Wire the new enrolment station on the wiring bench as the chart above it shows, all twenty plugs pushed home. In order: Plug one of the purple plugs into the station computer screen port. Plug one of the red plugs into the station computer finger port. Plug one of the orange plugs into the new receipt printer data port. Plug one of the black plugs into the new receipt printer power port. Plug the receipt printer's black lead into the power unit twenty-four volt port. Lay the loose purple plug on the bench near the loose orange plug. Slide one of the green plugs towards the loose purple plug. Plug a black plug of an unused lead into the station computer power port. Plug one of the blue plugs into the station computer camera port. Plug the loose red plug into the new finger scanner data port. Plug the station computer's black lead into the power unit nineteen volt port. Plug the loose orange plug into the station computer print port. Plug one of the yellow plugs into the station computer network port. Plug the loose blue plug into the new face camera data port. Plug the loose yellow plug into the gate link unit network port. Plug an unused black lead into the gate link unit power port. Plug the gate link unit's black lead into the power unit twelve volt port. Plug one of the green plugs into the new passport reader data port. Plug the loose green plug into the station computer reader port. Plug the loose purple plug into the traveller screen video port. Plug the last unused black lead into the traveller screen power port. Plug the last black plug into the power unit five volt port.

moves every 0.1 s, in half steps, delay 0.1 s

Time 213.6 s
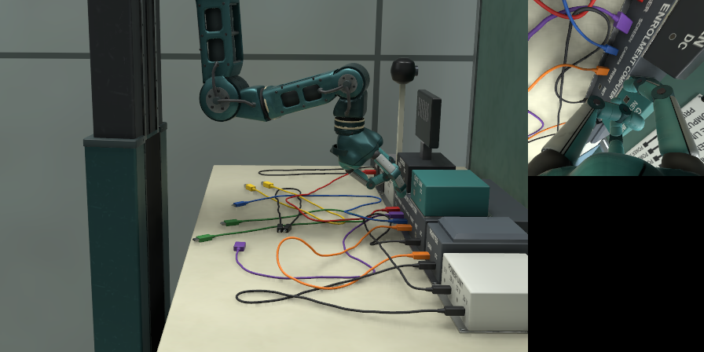C514 R564598622564577502577436495032t500530607i519511652m481511653e479553639

R479504580500480500500
R473504600500474500500
R469506610500470500500
R466506614500466500500
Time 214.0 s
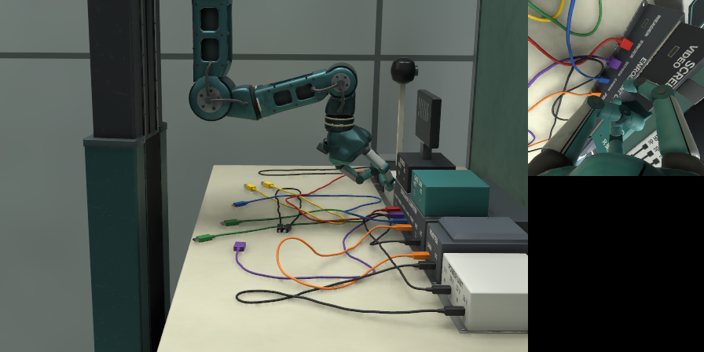C514 R560599640563577511577436507032t500530607i519511652m481511653e473553640

R464508616501462498500
R463508615501460498500
R458510614500456500500
R456510611500452500500
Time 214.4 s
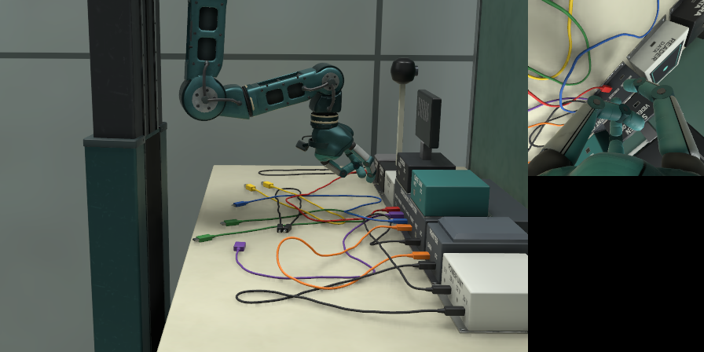C514 R552600663559577526572436527032t500530607i519511652m481511653e467553638

R453512611500450500500
R450512609502446501500
R447512609502442501500
R445512605501438498500
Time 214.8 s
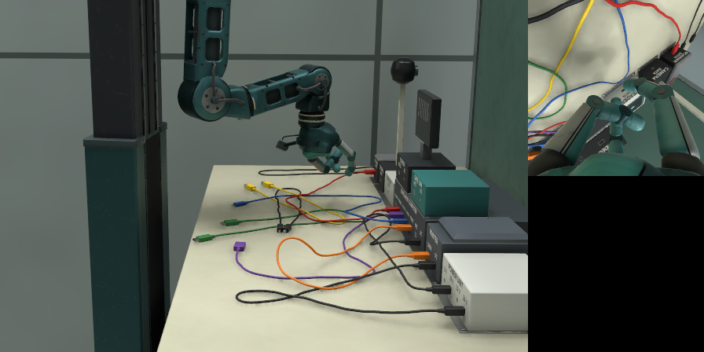C514 R542603686546577544558436551032t500530607i519511652m481511653e468553636

R443512604501436498500
R442514603500436500500
R443514604500436500500
R444514597500434500500
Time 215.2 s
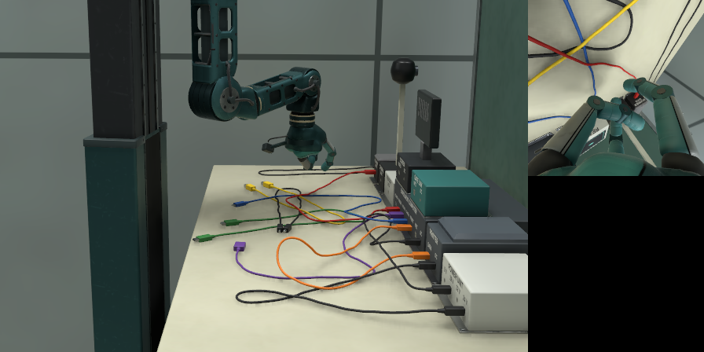C514 R529606708523577560530436571032t500530607i519511652m481511653e474553638

R443512587500434500500
R444512571500436500500
R446512555501438498500
R447512532501442498500
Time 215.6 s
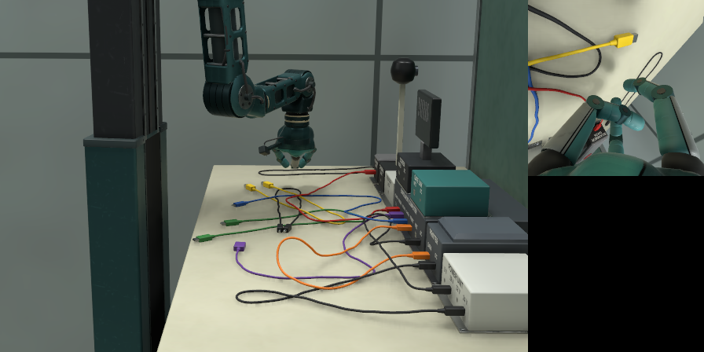C514 R517608725495577564495436577032t500530607i519511652m481511653e481553646

R452512513500446500500
R461508497500456500500
R467508487502464501500
R475506483502472501500
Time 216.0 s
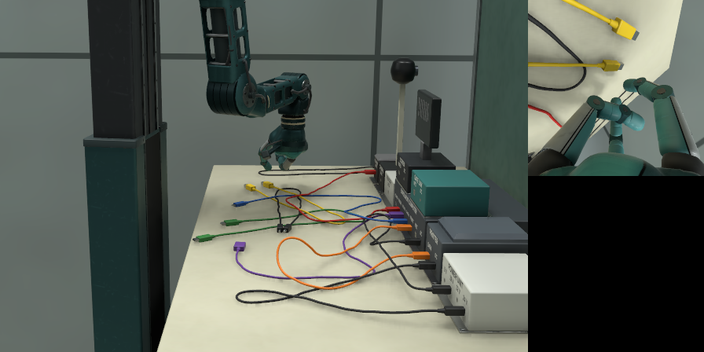C514 R507611727474577558469436570032t500530607i519511652m481511653e482552650

R482504483500480500500
hold
hold
R500500500500500500500
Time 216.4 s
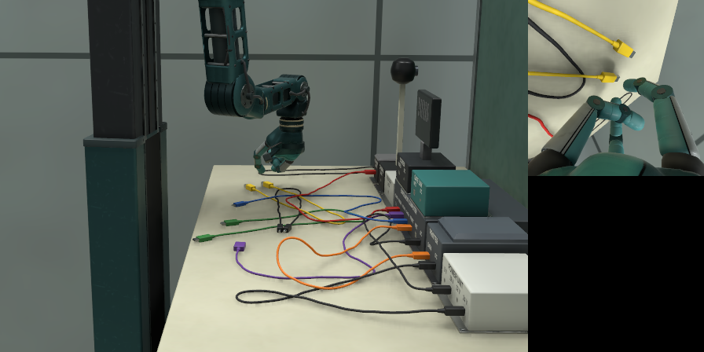C514 R503611724467577555461436566032t500530607i519511652m481511653e481553648

hold
R500502500
R502514497500496500500
R502526494500494500500
R503532495
R502534497500496500500
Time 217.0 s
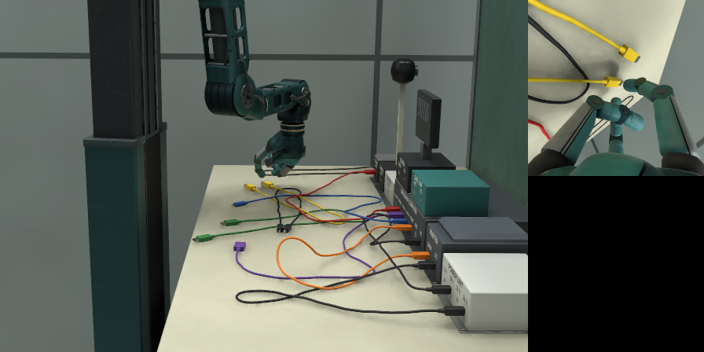C514 R504615723465577554459436565032t500530607i519511652m481511653e481553648

R501528498
R501520498
R500510500
hold
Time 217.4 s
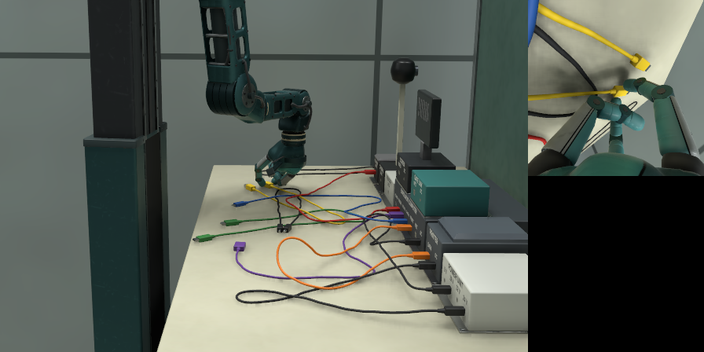C514 R504620723464577554458436564032t500530607i519511652m481511653e482552649

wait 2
Ri493496501m508495500
Ri485491492m515491492
Ri485491492m515491492
Ri485491491m515491491
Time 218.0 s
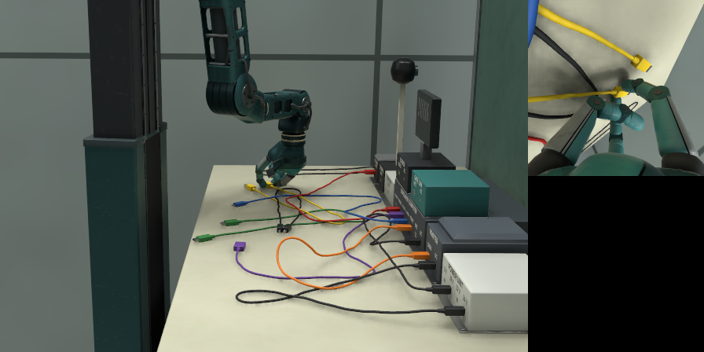C514 R504620723465577554458436564025t500530607i514508653m486508652e482552649

Ri485491491m515491491
hold
hold
Rt500500499
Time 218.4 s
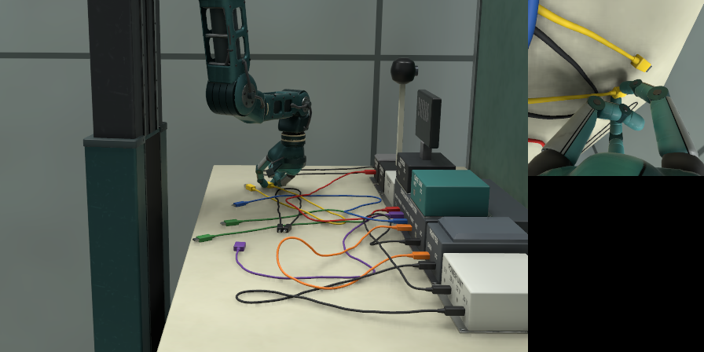C514 R504620723465577554458436564023t500530607i513508651m487507651e482552649

Rt500499498
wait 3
R501482498
R505464496500504500500
R518454488500522500500
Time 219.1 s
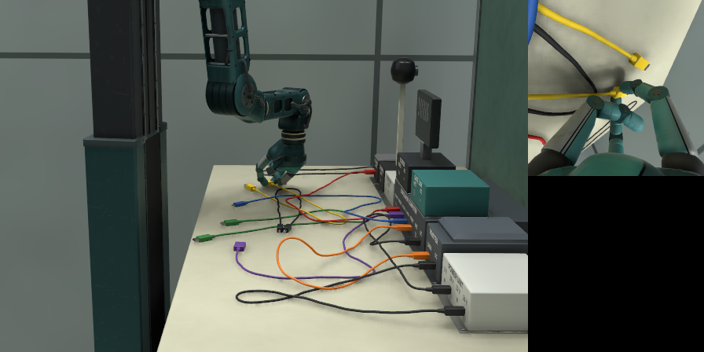C514 R504618723465577554458436564023t500529605i513508651m487507651e482552649

R532454478500540500500
R546454468503556499500
R556456461503562499500
R566462446502564501500
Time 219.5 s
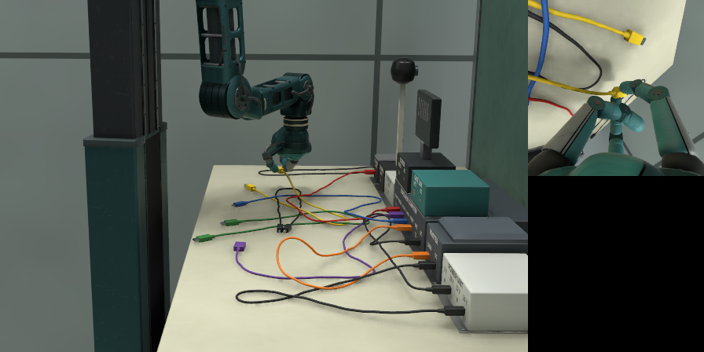C514 R512608718483576562479435573023t500529605i513508651m487507651e479553644

R575470433500562500500
R581480420500554500500
R582488411501544498500
R581492403501534498500
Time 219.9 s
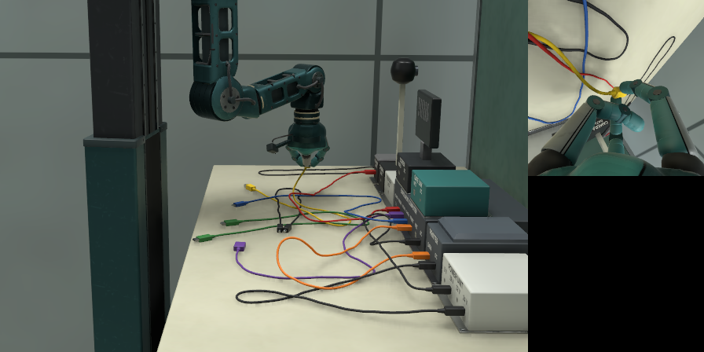C514 R528603704509576565510435575023t500529605i513508651m487507651e475553639

R574494398501530498500
R563496390498532499500
R552498385498534499500
R536500379498540499500
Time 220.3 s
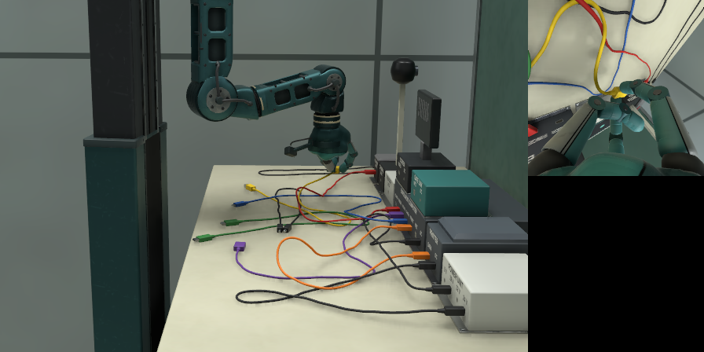C514 R543601683524575561527434570023t500529605i513508651m487507651e472553638

R524502376499544497500
R513504374499546497500
R511504374498548499500
R511504374498552499500
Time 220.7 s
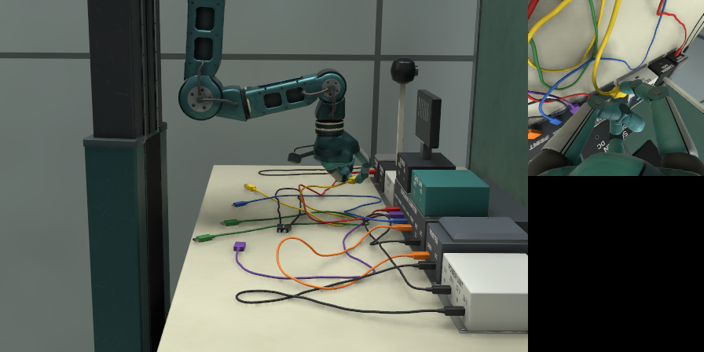C514 R548602657542574552546433558023t500529605i513508651m487507651e467553640

R512504375498554499500
R517506379498558499500
R524508383498562499500
R526508394498562499500
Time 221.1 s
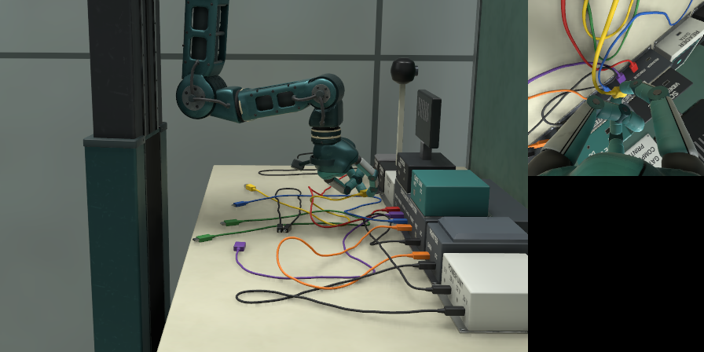C514 R552602632559574531565433536023t500529605i513508651m487507651e467553643

R526506409498556499500
R524506429497548501500
R522506443497540501500
R517504458500530500500
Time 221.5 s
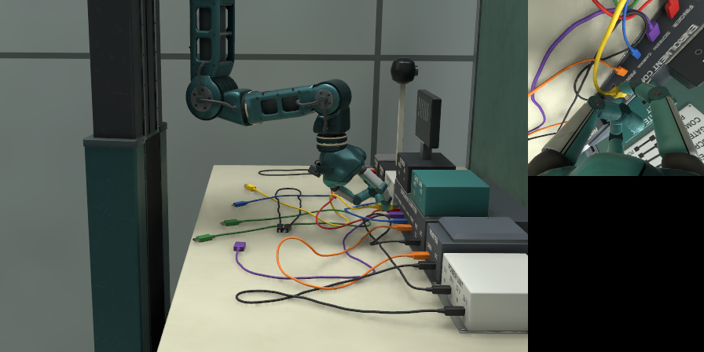C514 R557604613567574507573433510023t500529605i513508651m487507651e472553642

R512504472500520500500
R506502487500510500500
R503500495
hold
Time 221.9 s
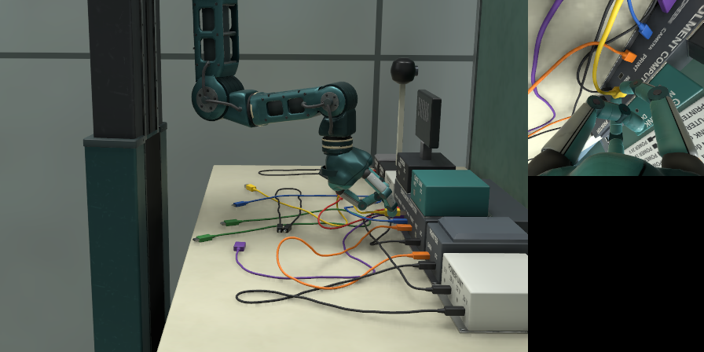C514 R559604608567574498574433501023t500529605i513508651m487507651e475553640

hold
hold
hold
hold
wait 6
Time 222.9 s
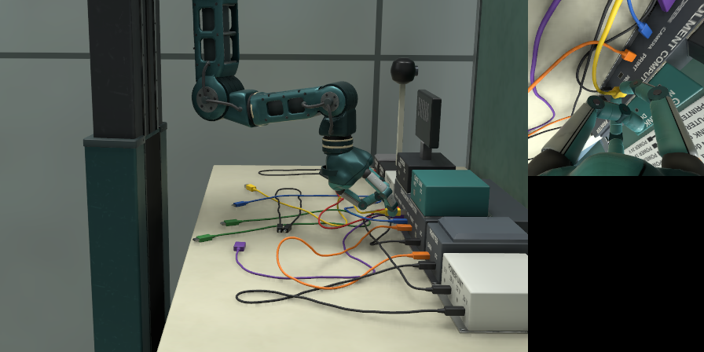C514 R559604608567574499574433501023t500529605i513508651m487507651e476553640

hold
hold
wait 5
R500514500502500501500
R503530499502500504500
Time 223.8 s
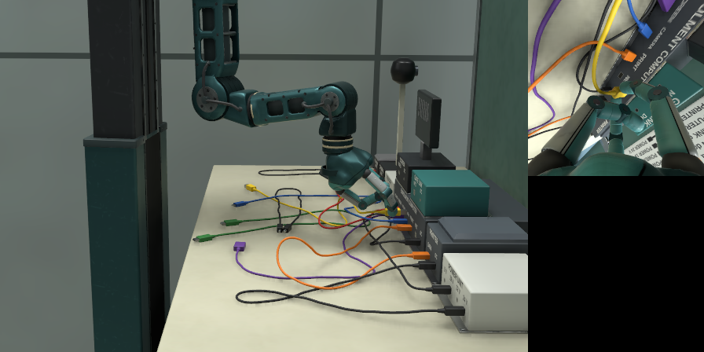C514 R559604608567574499574433501023t500529605i513508651m487507651e476553640

R504540501504498505500
R507540500504498505500
R510536500505498503500
R514528500
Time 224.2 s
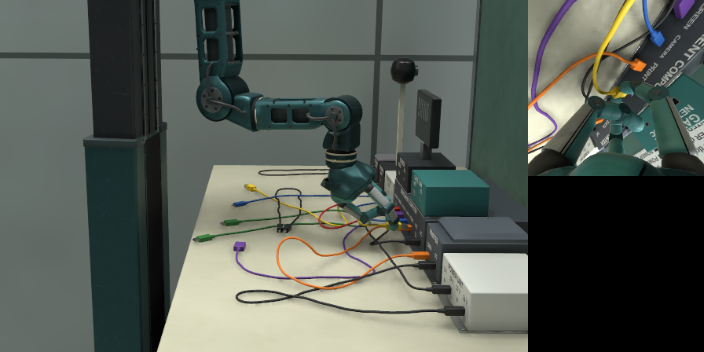C514 R560612608565576501576435500023t500529605i513508651m487507651e478553639

R514518500
R516508501
R514502500
R514500500
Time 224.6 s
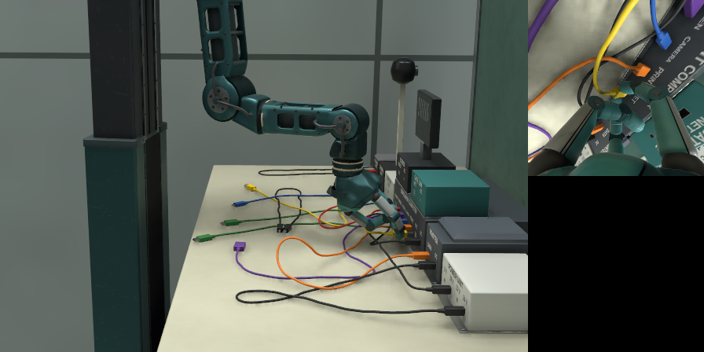C514 R564616608565576502576435500023t500529605i513508651m487507651e481553637

R513500499
R516500498
R519500501
R523500501
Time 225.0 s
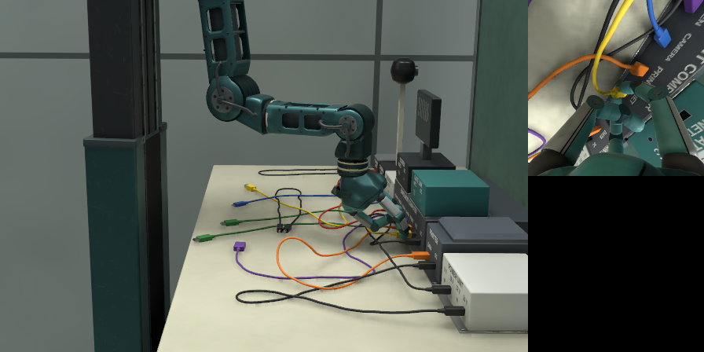C514 R566616608565576502576435500023t500529605i513508651m488507651e483553636

R522500500
R519498496t500500499
R520500499
R522500500498500499500
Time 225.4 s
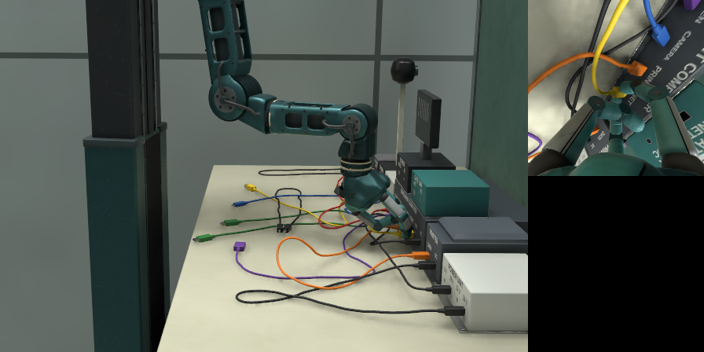C514 R567616608564577502577436499022t500529604i513508651m488507650e485552635

hold
R521500497
R514500497t500500501
R508498498
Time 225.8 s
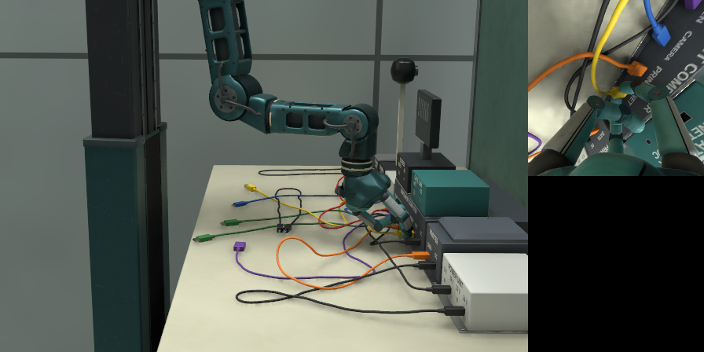C514 R567616608564577502577436500022t500529604i513508651m488507650e486552635

hold
hold
Rt500501502i502501499m498501499
Rt500500499i507504499m493504499
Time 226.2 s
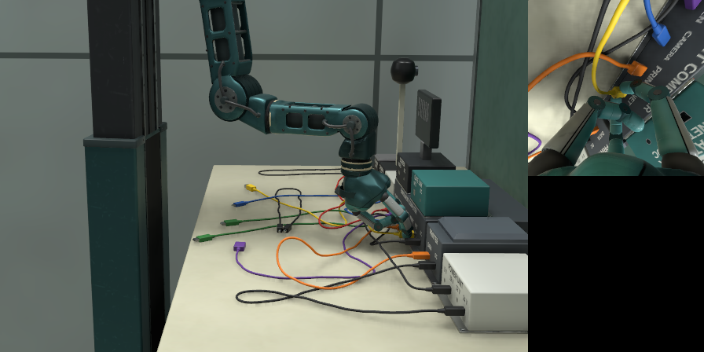C514 R567616608564577502577436500022t500529605i513508651m488507650e485553636

Rt500500498i507504499m493504499
R504500501i507504499m493504499
Ri503501501m496502501
Rt500500501i499499502m500500502
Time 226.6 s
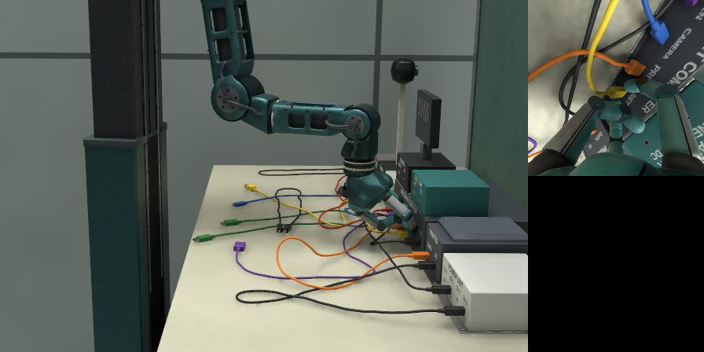C514 R569616608565576502576435500034t500529603i521512649m481511649e486552635

Ri496498502m503498502
Rt500500502i496498502m503498502
Rt500500502
hold
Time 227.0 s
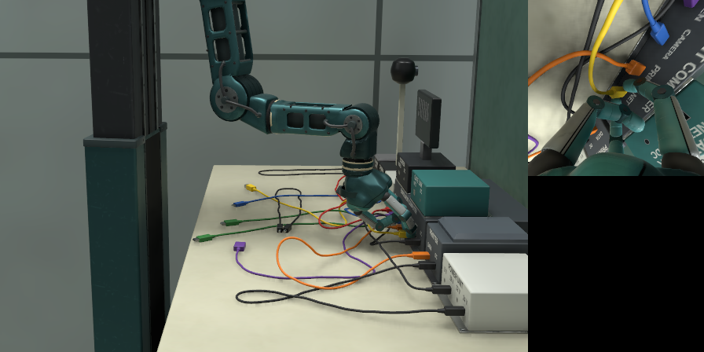C514 R568616608565576502576435500031t500529605i518510652m482510651e485552635

hold
Rm500500501
hold
R493502500
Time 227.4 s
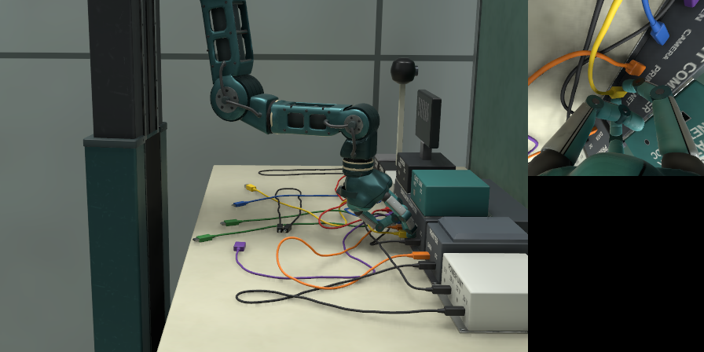C514 R568616608565576502576435500030t500529606i517510652m482510652e485552635

R486504500
R486506500497502501500
R487504501
hold
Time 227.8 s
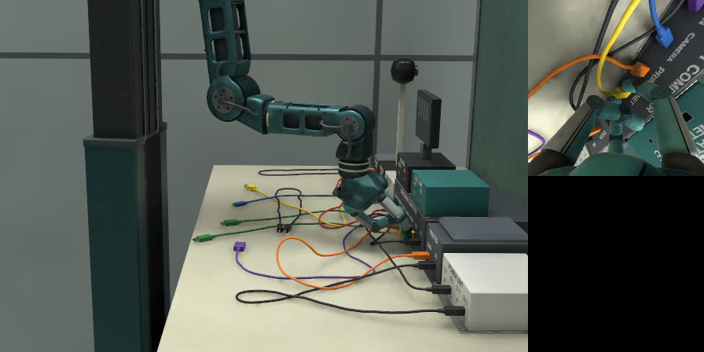C514 R566616608564577500577436500030t500529606i517510652m482510653e484553636

hold
hold
hold
Ri492496500m508495500
Ri485491492m515491492
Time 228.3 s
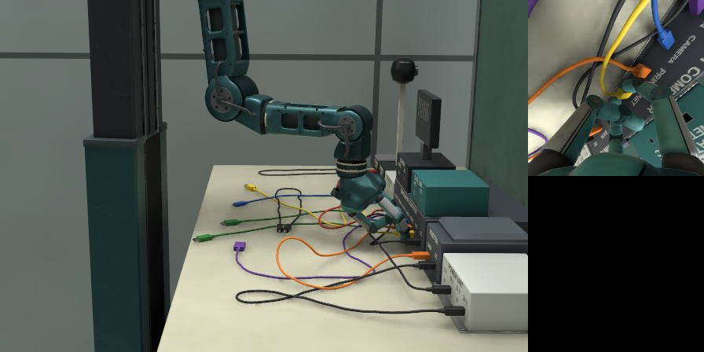C514 R565617608564577500577436500030t500529606i517510652m482510653e483553637

Ri485491491m515491491
Ri485491491m515491491
Ri485491491m515491491
Ri485491491m515491491
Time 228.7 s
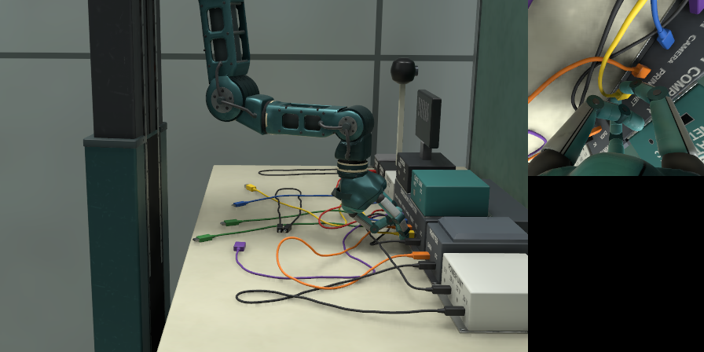C514 R566617608564577500577436500023t500529606i513508651m487507652e483553637

hold
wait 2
R507500500
R517500500
R523498499
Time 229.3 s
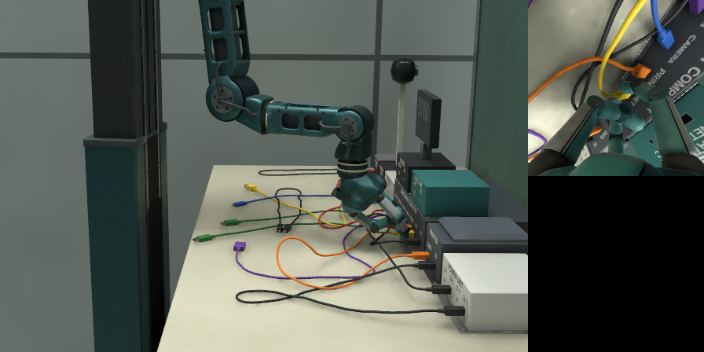C514 R566617608564577500577436500023t500529606i513508651m487507651e483553636

R526498498
R524498500
Rt500500498
R521498497
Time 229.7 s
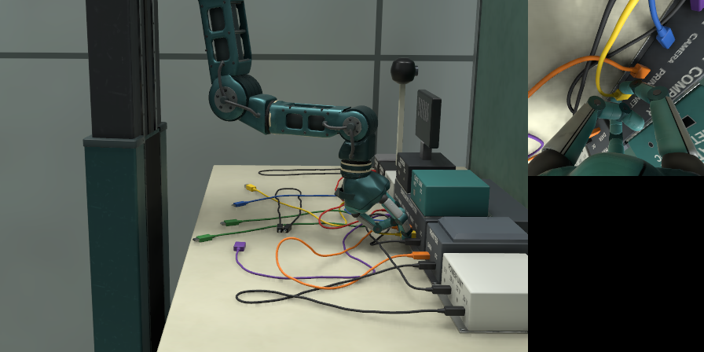C514 R567617608564577500577436500022t500529606i513507651m488507651e485552636

hold
hold
R520496499t500500501
R513496499
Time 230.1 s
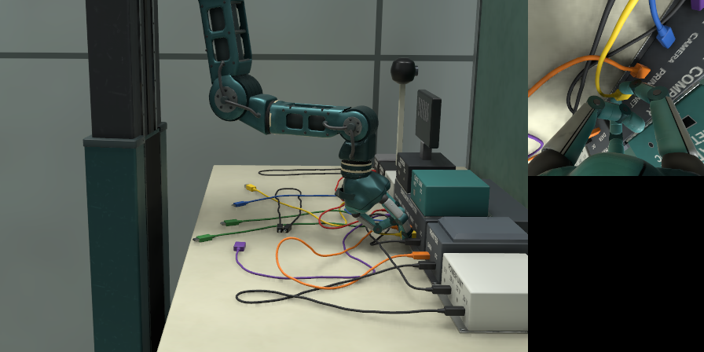C514 R567617608564577500577436500022t500529604i513507651m487507651e485552635

R504496501
R503498499
hold
hold
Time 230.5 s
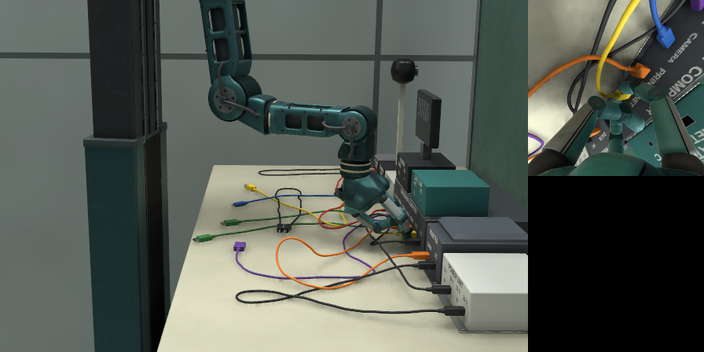C514 R567617608564577500577436500023t500529605i513507651m487507651e484553636

hold
Rt500500498i508504499m492505499
Rt500500499i507504499m493504499
Ri507504499m493504499
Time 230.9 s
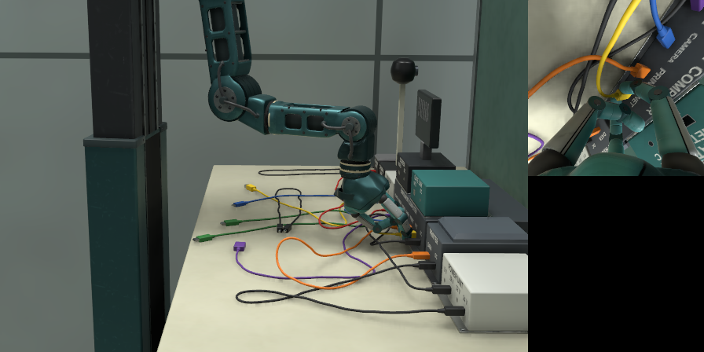C514 R567617608564577500577436500026t500529604i515508650m485509650e484553636

Rt500500501i506503500m494503500
Ri500500502m500500502
Rt500500502i498499502m502499502
Ri497498502m504498502
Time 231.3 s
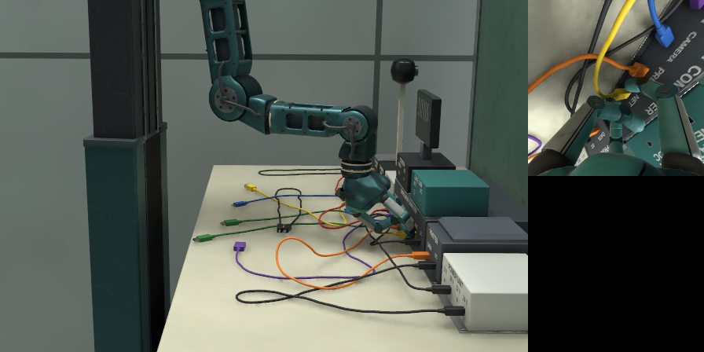C514 R567617608564577500577436500035t500529605i520512651m479512651e485553636

hold
hold
hold
R497480501
R492462502500498500500
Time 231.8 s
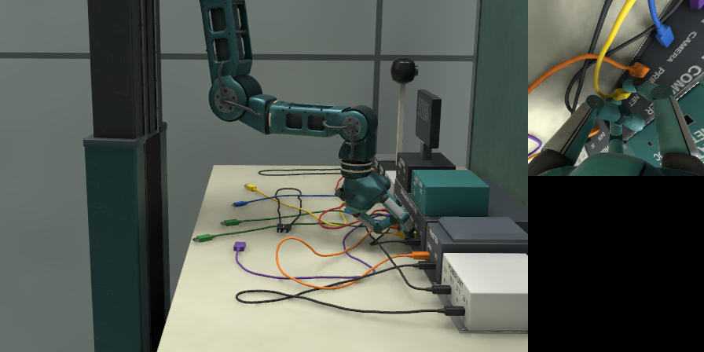C514 R567617608564577500577436500030t500529606i518510652m483510652e485553636

R482450505500488500500
R472454512501476498500
R465470522499458497500
R457492531501442496500
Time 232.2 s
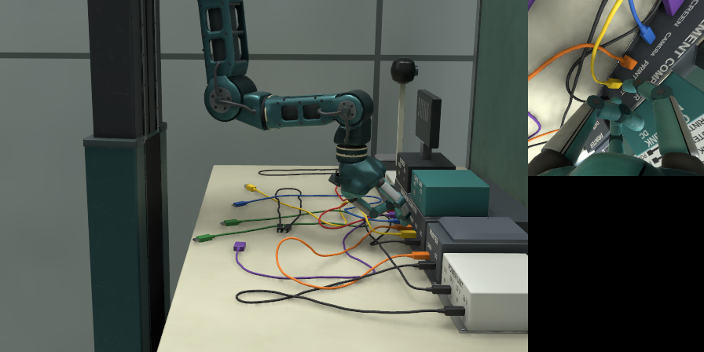C514 R564608609564576506576435506030t500529606i518510652m483510652e481553637

R454504536501434496500
R454506536502432497500
R458504537502432497500
R457504538502432497500
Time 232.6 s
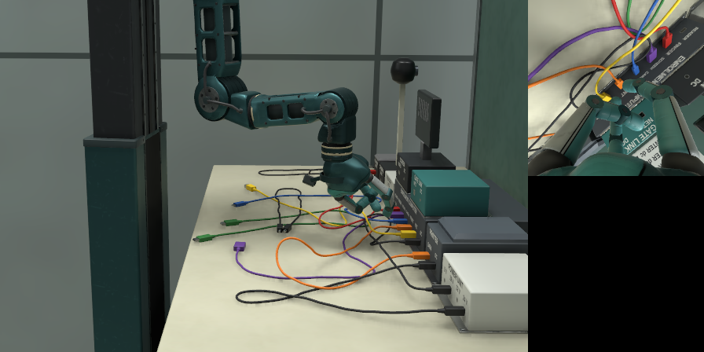C514 R555607617558574533565433537030t500529606i518510652m483510652e477553639

R457504538501432498500
R459504540503432499500
R460504541504432498500
R459504542504432498500
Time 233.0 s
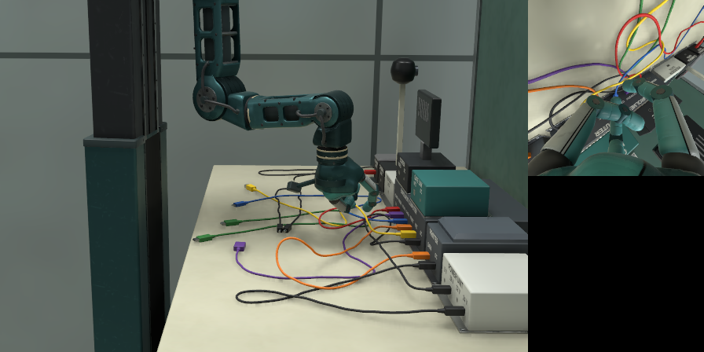C514 R546608625537573558540431561030t500529606i518510652m483510652e476553640

R459504542503432499500
R461504543503432499500
R462504545504432501500
R461504546504432501500
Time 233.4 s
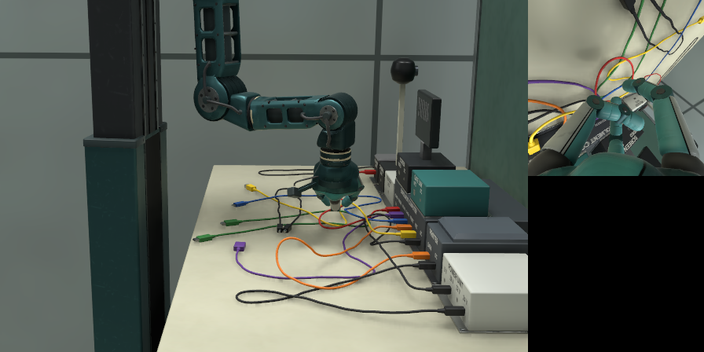C514 R536609634506571570506430571030t500529606i518510652m483510652e477553640

R460502548504432501500
R459504550504432501500
R461504551503432502500
R461504551503434502500
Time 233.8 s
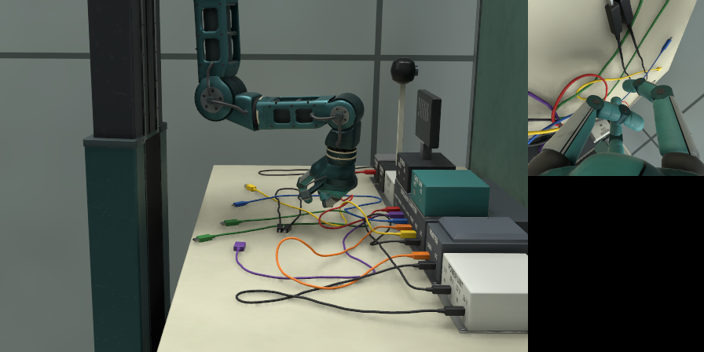C514 R527609644472569567473428564030t500529606i518510652m483510652e477553640

R461502551503434502500
R458504554505434503500
R457504556505434503500
R457504556503434502500
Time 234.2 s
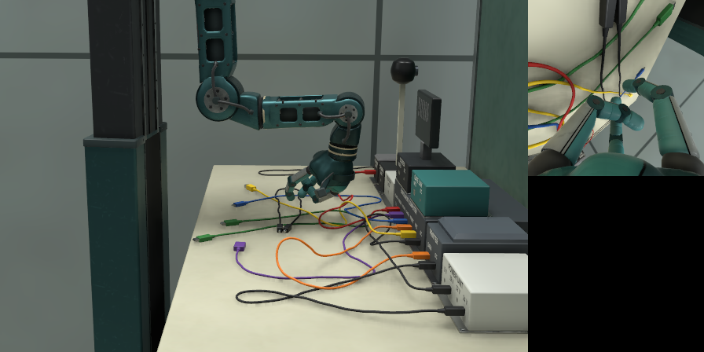C514 R518610654443567547449426543030t500529606i518510652m483510652e476553640

R456502554502434504500
R455502556502434504500
R453504558502434504500
R452504557502434504500
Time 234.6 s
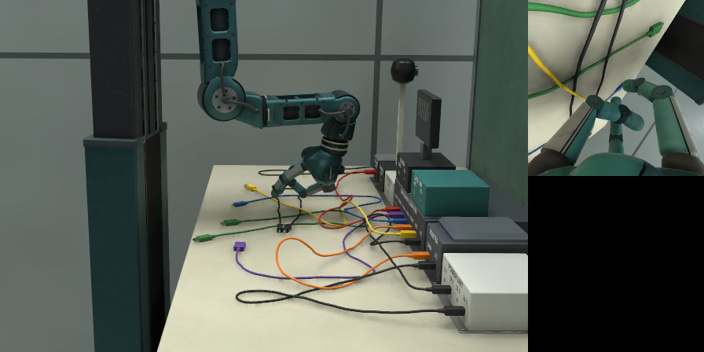C514 R508611665425565516437424514030t500529606i518510652m483510652e477553640

R452504557501434506500
R452502557499436504500
R451502554499440504500
R455502549501446503500
